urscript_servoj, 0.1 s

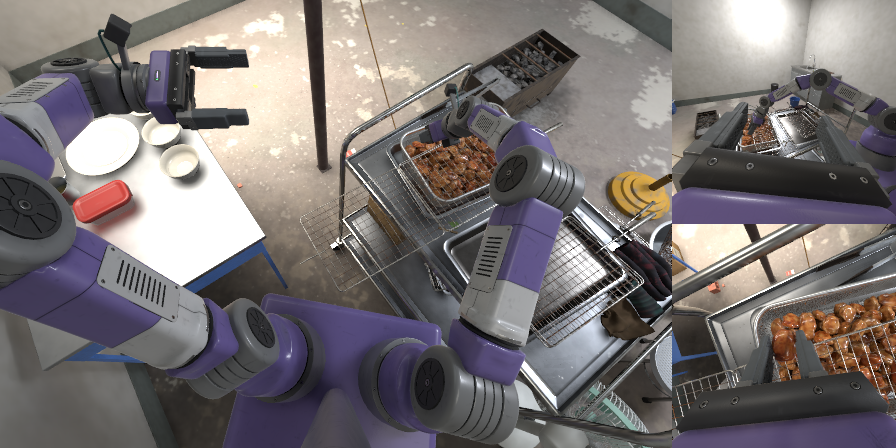R joints 4 62 0 65 -3 29 142, 683 -144 156, 41 26 -87, 52 -85 -1, 33. L joints 39 3 7 105 63 96 54, 384 224 554, 27 -96 -7, -96 -26 -12, 94. Torso joints 380. Camera 29 11 927, 39 7 -92, 18 -98 0
servoj([0.0735, 1.0776, 0.0020, 1.1280, -0.0485, 0.5057, 2.4849]) # right
rq_move(166) # right
servoj([0.6823, 0.0595, 0.1223, 1.8314, 1.0933, 1.6735, 0.9476]) # left
rq_move(0) # left
set_torso([0.380])

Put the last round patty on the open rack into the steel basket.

servoj([0.0561, 1.2127, -0.0202, 0.8480, -0.0327, 0.6325, 2.5122]) # right
rq_move(173) # right
servoj([0.6826, 0.0589, 0.1220, 1.8316, 1.0932, 1.6749, 0.9471]) # left
